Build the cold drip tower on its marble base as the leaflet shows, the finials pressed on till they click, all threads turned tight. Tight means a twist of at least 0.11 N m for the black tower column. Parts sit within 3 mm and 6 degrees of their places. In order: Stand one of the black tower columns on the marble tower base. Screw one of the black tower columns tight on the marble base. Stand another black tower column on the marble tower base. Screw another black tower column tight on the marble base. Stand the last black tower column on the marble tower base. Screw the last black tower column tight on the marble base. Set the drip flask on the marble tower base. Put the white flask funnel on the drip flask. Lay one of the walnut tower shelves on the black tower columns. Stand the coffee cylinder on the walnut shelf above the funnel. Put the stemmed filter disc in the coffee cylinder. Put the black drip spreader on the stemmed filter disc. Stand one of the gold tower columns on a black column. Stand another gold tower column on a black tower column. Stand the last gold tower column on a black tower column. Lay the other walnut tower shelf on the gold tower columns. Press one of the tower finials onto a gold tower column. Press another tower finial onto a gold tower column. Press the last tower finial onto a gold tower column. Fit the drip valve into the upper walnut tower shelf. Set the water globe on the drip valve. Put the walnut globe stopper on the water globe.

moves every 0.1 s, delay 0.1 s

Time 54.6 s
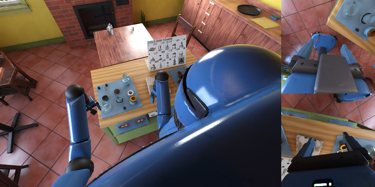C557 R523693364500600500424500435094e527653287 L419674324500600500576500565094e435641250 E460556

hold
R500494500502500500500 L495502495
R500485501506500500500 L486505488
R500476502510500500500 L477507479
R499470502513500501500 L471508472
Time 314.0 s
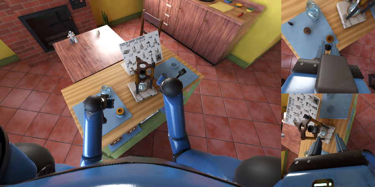C557 R526639355505575566582535454045e541651262 L449662341504587550600500493022e441654248 E503557

L521487544
L522488544
L521487544
L521487545
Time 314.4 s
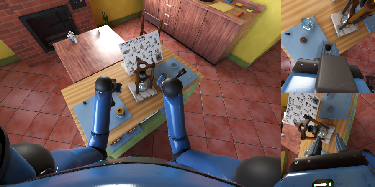C557 R526639355505575566582535454045e541651262 L458656361504587550600500493022e446650270 E503557

L521488545
L522488545
L521488545
L521488545
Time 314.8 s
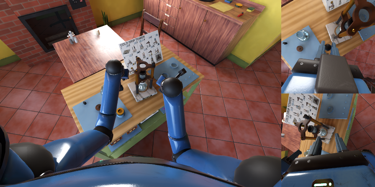C557 R526639355505575566582535454045e541651262 L468651382504587549600500493022e451642289 E503557

L521487545
L521487544
L521488544
L521488545
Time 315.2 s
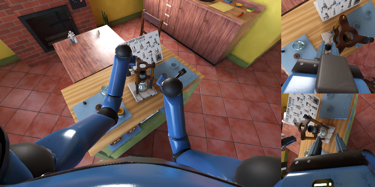C557 R526639355505575566582535454045e541651262 L477646402504587549600500493022e457628306 E503557

L521489544
L518491539
L515495533
L510504521
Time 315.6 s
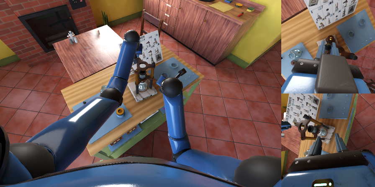C557 R526639355505575566582535454045e541651262 L485642419504587549600500493022e462615316 E503557

L504512510
L501510503
hold
L499501500
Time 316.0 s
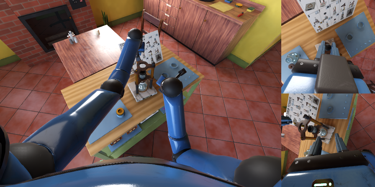C557 R526639355505575566582535454045e541651262 L488644425504587550600500493022e463608320 E503557

hold
hold
L500502500
L500504500501500500500
